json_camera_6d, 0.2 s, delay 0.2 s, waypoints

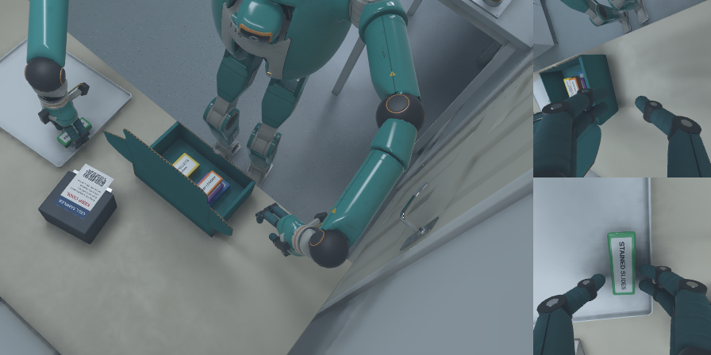R -486 -109 1174, -17 42 89, 78 61 -14, 43, tips 0 -31 145, 12 30 146, -12 29 146. L 7 113 1075, -45 -6 89, 39 88 26, 34, tips 0 26 146, 12 -25 146, -12 -25 147. Base. Camera 1963, 17 -42 -89
{"right": {"position": [-0.486, -0.109, 1.174], "rotation": [0.598, -0.674, 0.435, 0.783, 0.607, -0.136], "gripper": 0.043, "thumb": [0.000, -0.031, 0.145], "index": [0.012, 0.030, 0.146], "middle": [-0.012, 0.029, 0.146]}, "left": {"position": [0.007, 0.113, 1.075], "rotation": [0.804, -0.461, 0.374, 0.387, 0.885, 0.260], "gripper": 0.034, "thumb": [0.000, 0.026, 0.146], "index": [0.012, -0.025, 0.146], "middle": [-0.012, -0.025, 0.147]}, "base": [0.000, 0.000, 0.000]}

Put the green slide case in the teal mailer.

{"right": {"position": [-0.487, -0.106, 1.181], "rotation": [0.598, -0.673, 0.436, 0.783, 0.607, -0.136], "gripper": 0.044, "thumb": [0.000, -0.031, 0.146], "index": [0.012, 0.030, 0.146], "middle": [-0.012, 0.030, 0.146]}, "left": {"position": [0.007, 0.113, 1.075], "rotation": [0.802, -0.465, 0.374, 0.392, 0.883, 0.257], "gripper": 0.034, "thumb": [0.000, 0.026, 0.145], "index": [0.012, -0.026, 0.147], "middle": [-0.012, -0.025, 0.146]}, "base": [0.000, 0.000, 0.000]}
